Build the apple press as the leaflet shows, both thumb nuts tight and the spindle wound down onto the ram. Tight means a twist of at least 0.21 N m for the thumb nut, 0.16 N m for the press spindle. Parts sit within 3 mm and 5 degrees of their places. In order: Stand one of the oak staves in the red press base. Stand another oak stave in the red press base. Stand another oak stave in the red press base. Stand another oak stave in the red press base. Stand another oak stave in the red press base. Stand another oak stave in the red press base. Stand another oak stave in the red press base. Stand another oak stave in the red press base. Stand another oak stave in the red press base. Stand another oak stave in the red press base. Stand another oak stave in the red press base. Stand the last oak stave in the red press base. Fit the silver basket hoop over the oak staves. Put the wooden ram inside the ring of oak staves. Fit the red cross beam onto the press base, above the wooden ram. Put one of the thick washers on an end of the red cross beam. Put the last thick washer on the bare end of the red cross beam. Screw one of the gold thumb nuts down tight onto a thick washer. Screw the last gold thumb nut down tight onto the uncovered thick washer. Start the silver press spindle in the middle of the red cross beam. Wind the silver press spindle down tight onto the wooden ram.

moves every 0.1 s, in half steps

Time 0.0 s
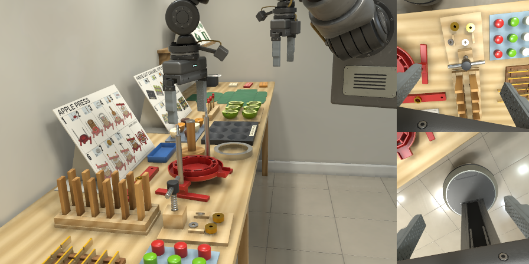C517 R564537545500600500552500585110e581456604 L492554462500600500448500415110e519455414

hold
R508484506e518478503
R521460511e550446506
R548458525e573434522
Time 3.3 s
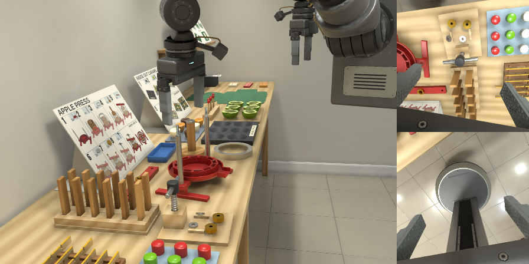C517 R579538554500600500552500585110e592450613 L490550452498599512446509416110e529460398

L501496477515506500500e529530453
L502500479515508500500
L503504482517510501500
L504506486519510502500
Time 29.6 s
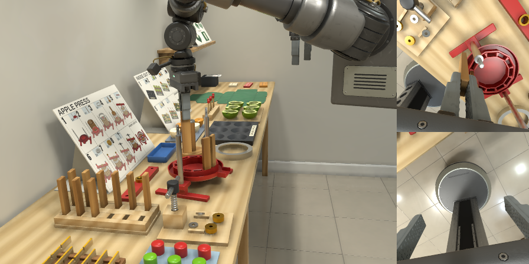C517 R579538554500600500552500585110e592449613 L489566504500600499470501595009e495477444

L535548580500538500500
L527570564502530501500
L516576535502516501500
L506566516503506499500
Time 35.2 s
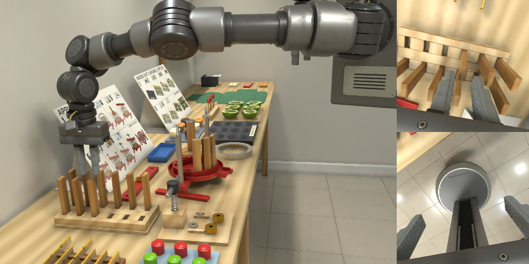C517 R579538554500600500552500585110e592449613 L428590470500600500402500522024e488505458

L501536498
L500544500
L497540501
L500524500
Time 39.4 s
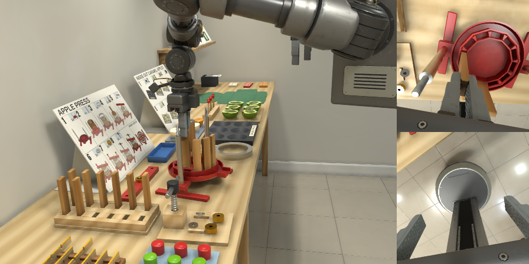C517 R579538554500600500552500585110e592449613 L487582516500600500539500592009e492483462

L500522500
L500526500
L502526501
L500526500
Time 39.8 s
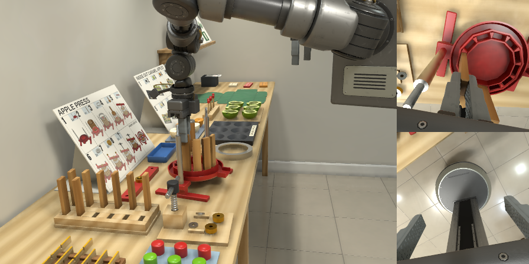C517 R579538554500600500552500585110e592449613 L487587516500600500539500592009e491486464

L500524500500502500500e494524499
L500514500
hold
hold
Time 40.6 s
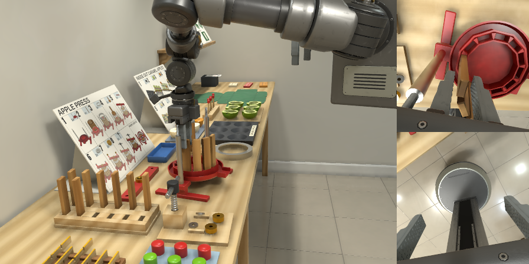C517 R579538554500600500552500585110e592449613 L486590516500600500540500592024e490489464

hold
hold
hold
hold
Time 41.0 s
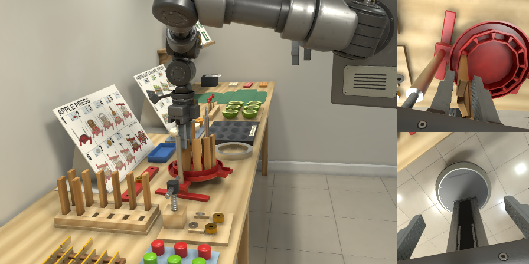C517 R579538554500600500552500585110e592449613 L487590516500600500540500592024e490489464

hold
hold
L501468498
L500434500
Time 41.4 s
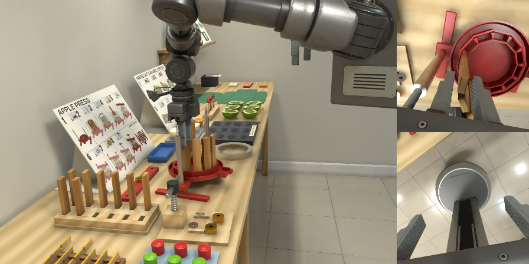C517 R579538554500600500552500585110e592449613 L486586516500600500540500592024e490488463

L500404500
L499394493500506500500
L484402471500526500500
L469422450500550500500e523446447
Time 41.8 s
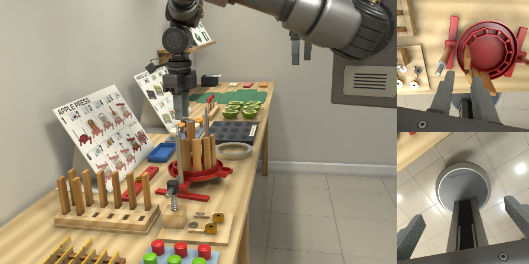C517 R580538554500600500552500585110e592449613 L485568514499600500547500588024e494476457

L459452433498564499500e520462443
L455474427498570499500e515480445
L453490426498572499500
L453498426500574500500e503514442
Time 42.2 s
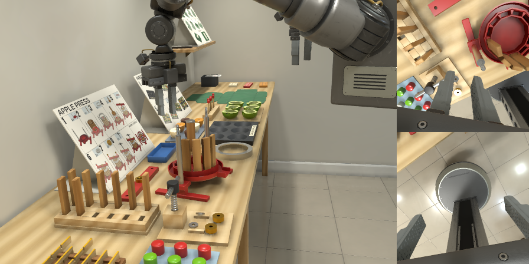C517 R579538554500600500552500585110e592449613 L475561498500600500586500551024e497470445

L456510425500574500500e500522444
L456522425500574500500e502522451
L455544427500572500500e495540456
L457566432500566500500e490556461
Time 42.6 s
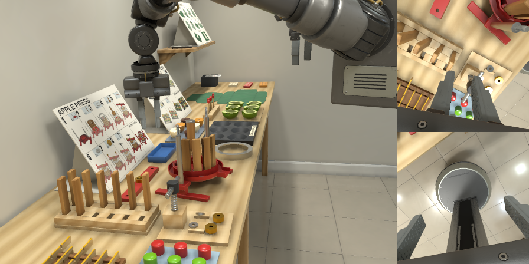C517 R580538554500600500552500585110e592449613 L466568482501600500600499502024e497476434

L467588449499552502500e485568474
L478600465499536502500e483574484
L488590482499520502500e484570491
L495572491e488556497
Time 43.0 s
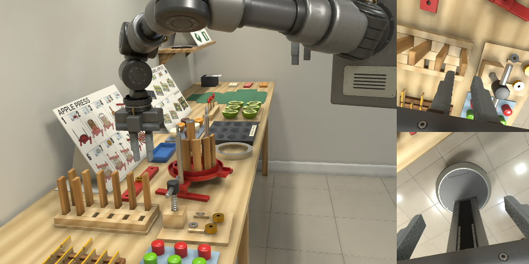C517 R579538554500600500552500585110e592449613 L461586476500600500598500479024e494491430

L501540498
L502516501500500500500
hold
hold
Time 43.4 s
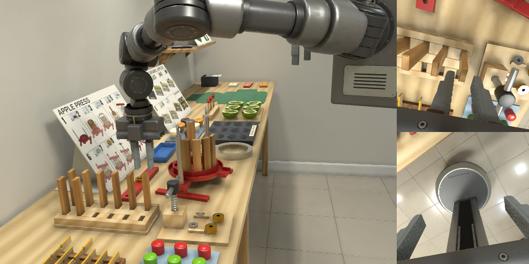C517 R579538554500600500552500585110e592449613 L461590476500600500598500479024e493494431

hold
L501518498
L501536498
L501544498e496538500
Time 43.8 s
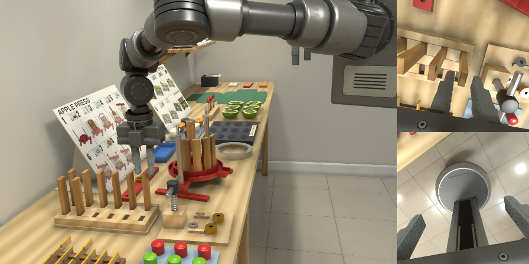C517 R579538554500600500552500585110e592449613 L462595476500600500598500479024e493496431

L500538500e496538500
L500522500e498520499
hold
L502500501
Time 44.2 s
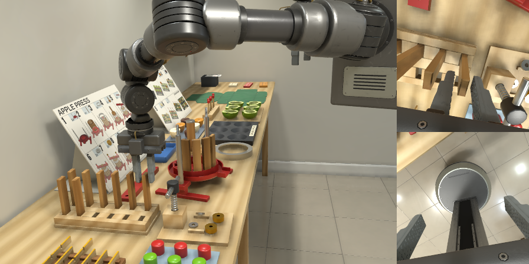C517 R579538554500600500552500585110e593450613 L461599475500600500598500479024e492501431

L502498501500500500476
hold
hold
hold
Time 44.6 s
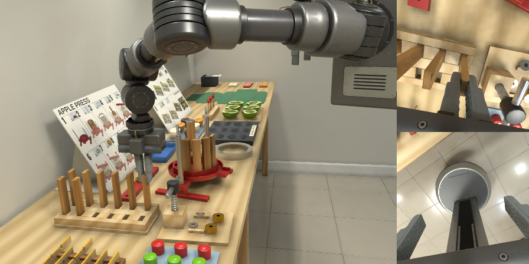C517 R579538554500600500552500585110e593450613 L462599476500600500598500479009e492501431

L500500500
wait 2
L500468500
L499434502
L499404506500498500500
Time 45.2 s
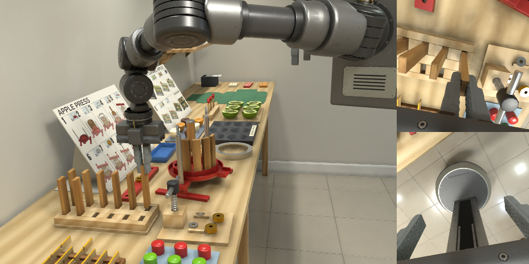C517 R579538554500600500552500585110e593450613 L461593476500600500598500479009e493498430

L499392513500496500500
L494390530500488500500
L490404550500480500500e501432548
L484438578498468499500e492446579
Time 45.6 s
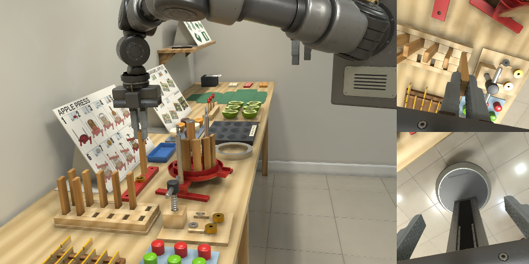C517 R579538554500600500552500585110e592449613 L460569483500600500599500490009e494486433

L481474601498458499500e485476600
L497504610500450500500e484502600
L517514612502446501500e490500589
L547516598502446501500e495500567
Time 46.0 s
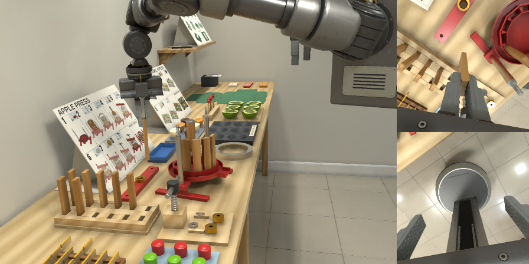C517 R579538554500600500552500585110e592449613 L460569503500600500598500521009e492483453

L572516585500446500500
L588524570500450500500e498508540
L587536557500456500500e498508534
L562550537500470500500e496518529
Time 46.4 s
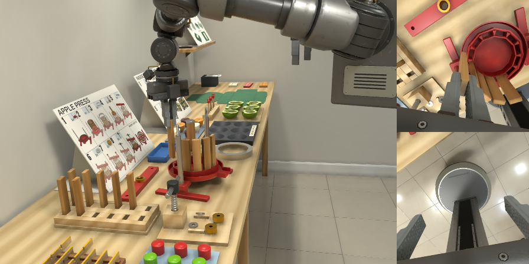C517 R580538554500600500552500585110e592449613 L478576519500600500583501556009e491484463

L534556521501482498500
L512538507
L502514501
hold
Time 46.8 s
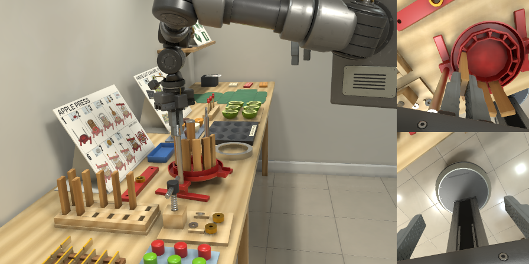C517 R579538554500600500552500585110e592449613 L480582521501600500580500560009e490489466

hold
hold
L500500500
L500502500
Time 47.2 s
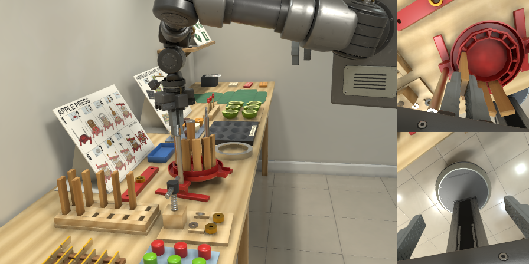C517 R579538554500600500552500585110e592449613 L480582521500600500580500560009e490489465

L501510498
L501520498
L500526500
L500528500
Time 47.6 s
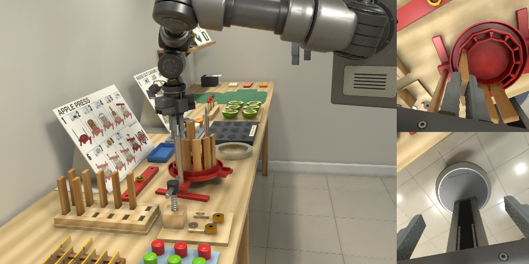C517 R579538554500600500552500585110e592449613 L480586521500600500580500560009e490491466

L500528500
L500524500
L500514500
hold
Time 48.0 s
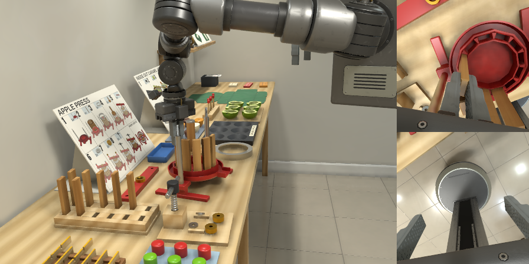C517 R580538554500600500552500585110e592449613 L480590521500600500580500560009e489494467

hold
hold
L500504500500500500515
hold
hold
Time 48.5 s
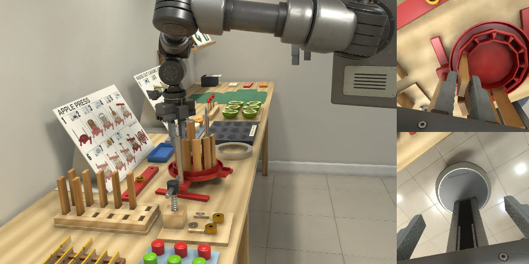C517 R579538554500600500552500585110e592449613 L480591521500600500580500560024e489494467

hold
hold
hold
hold
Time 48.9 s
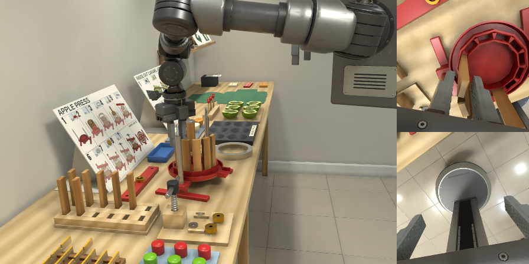C517 R579538554500600500552500585110e592449613 L480591521500600500580500560024e489494467

L500470500
L499440497
L495416491500506500500
L488410477500512500500
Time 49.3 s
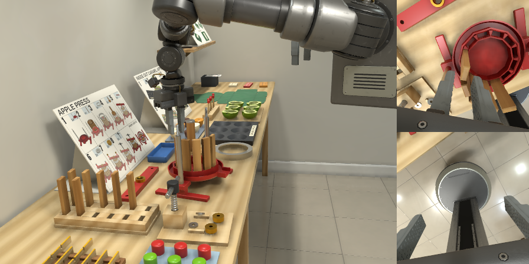C517 R579538554500600500552500585110e592449613 L480581520500600500581500559024e490488464

L469424454500526500500
L454450430500540500500e512460446
L443478415500548500500
L438492411500550500500
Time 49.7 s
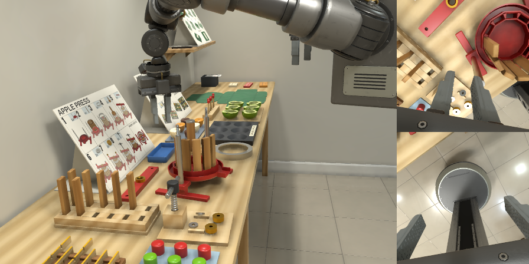C517 R579538554500600500552500585110e592449613 L470569505500600501595500532024e493480453

L440502411498550499500
L442508412499550502500
L443522415499550502500
L445538420500548500500e497532462
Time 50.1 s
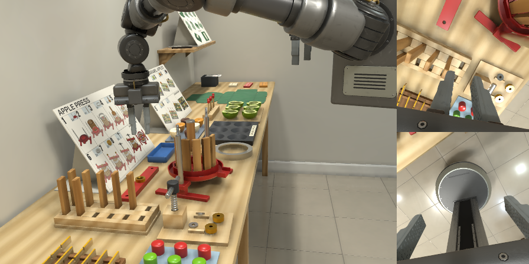C517 R579538554500600500552500585110e592449613 L459571489500600500600500502024e494481442

L457562434500540500500e491548475
L467578449500528500500e489560480
L480578470499518502500e489558491
L490564487499508502500e491550496
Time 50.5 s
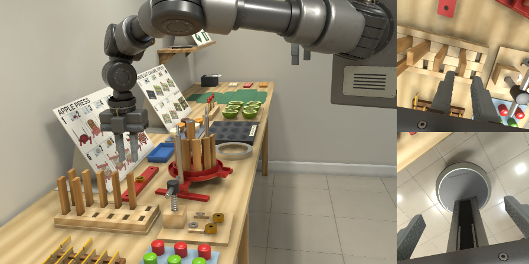C517 R579538554500600500552500585110e592449613 L451587478500600500598500479024e492492438

L499536497e496528500
L500512500e498512499
hold
hold
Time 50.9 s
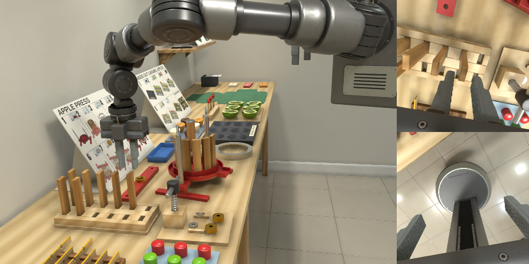C517 R579538554500600500552500585110e592449613 L451590478500600500598500479024e491496438

hold
L500518500
L500536500
L502544501e496536500
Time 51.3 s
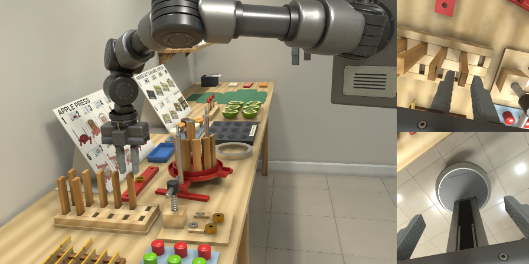C517 R579538554500600500552500585110e592449613 L451595478500600500598500479024e491498438

L500538500e496538498
L501524498
hold
L502500501
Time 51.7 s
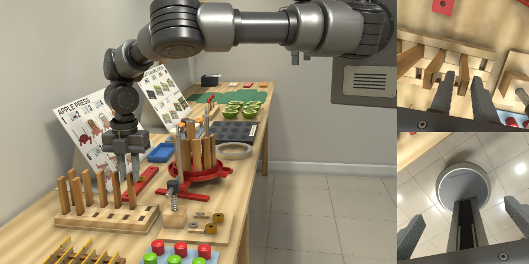C517 R579538554500600500552500585110e592449613 L451599478500600500598500479024e490503438

L502498501500500500476
hold
L500500500
hold
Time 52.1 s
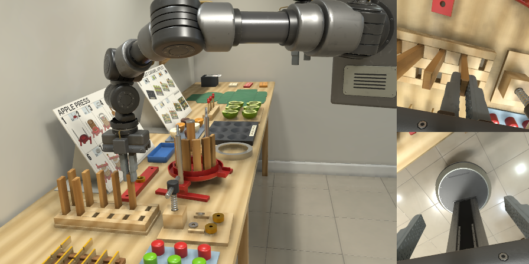C517 R579538554500600500552500585110e592449613 L451599478500600500598500479009e490503438

hold
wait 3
L500472500
L500440500
L502412505
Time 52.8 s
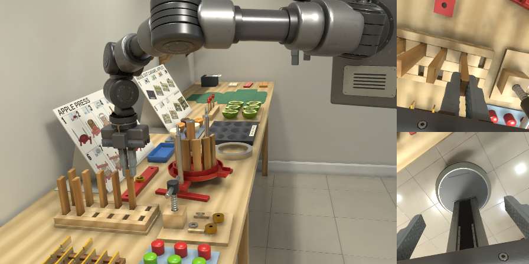C517 R579538554500600500552500585110e592449613 L451595478500600500598500479009e491500437

L508400512500498500500
L516402533500494500500
L527414553498490499500e507436529
L536428570498488499500e508428547
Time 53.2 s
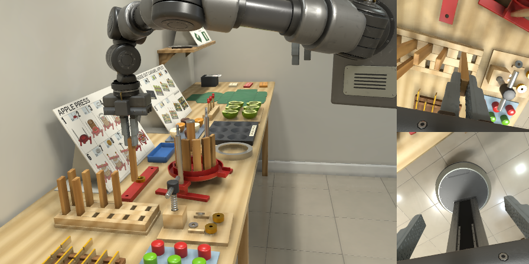C517 R579538554500600500552500585110e592449613 L454574484500600500598501483009e492489438

L541434578498486499500e508436551
L545442582501484498500e506454553
L544446584501484498500e511450557
L544448586500484500500e513450562
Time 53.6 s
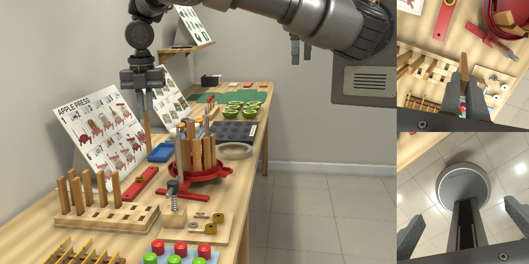C517 R579538554500600500552500585110e592449613 L463562500500600500600500494009e494477449

L544446586500484500500e515456563
L546446587500484500500e520454565
L544454584500484500500e522458566
L542484579500486500500
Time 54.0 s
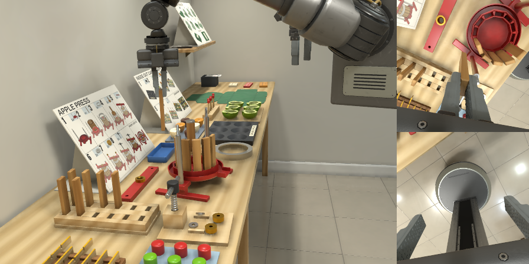C517 R579538554500600500552500585110e592449613 L472551518500600500600500505009e498468463

L536522570501488498500
L522566544501492498500
L507594518
L501608503
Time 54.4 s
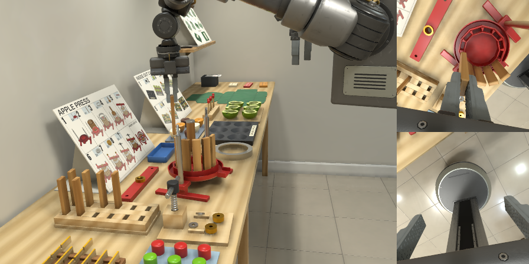C517 R579538554500600500552500585110e592449613 L478562528500600499599500511009e496474472

L501606498502500501500
L501590498
L502568501
L502538501
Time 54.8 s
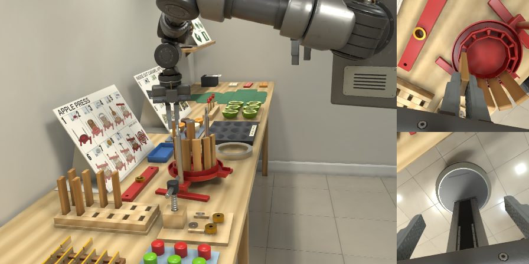C517 R579538554500600500552500585110e592449613 L478581528500600500599500511009e492486473

L500514500
hold
hold
hold
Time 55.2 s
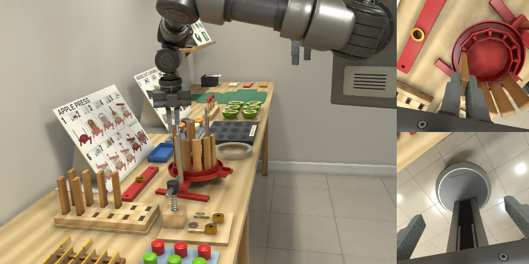C517 R579538554500600500552500585110e592449613 L478583528500600500599500511009e492487474

L500508500
L500520500
L502526501
L502526501
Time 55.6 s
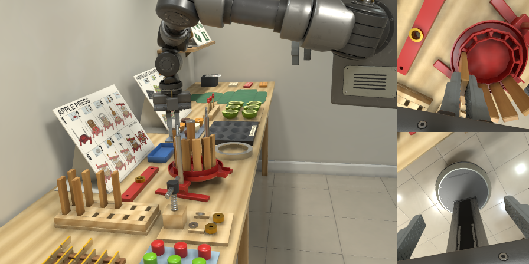C517 R579538554500600500552500585110e592449613 L478586528500600500599500511009e491490474

L501524498
L501522498500498500500
L500514500
L500506500
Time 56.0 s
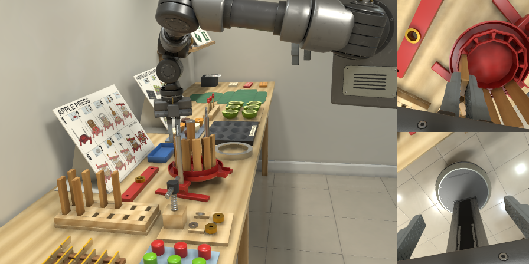C517 R579538554500600500552500585110e592449613 L478590528500600500599500512009e491493474

hold
hold
L500502500500500500515
hold
hold
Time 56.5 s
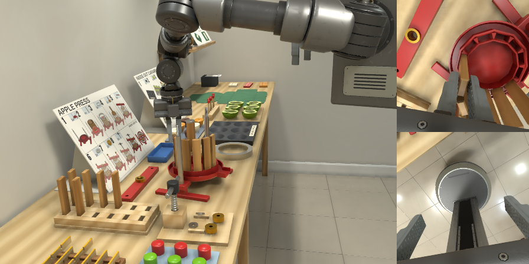C517 R579538554500600500552500585110e592449613 L478590528500600500599500512021e491493475

hold
hold
hold
hold
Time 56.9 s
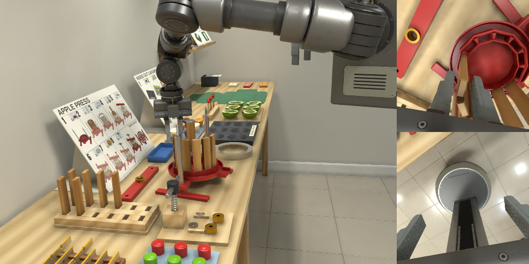C517 R579538554500600500552500585110e592449613 L478590528500600500599500512024e491493475

hold
hold
hold
hold
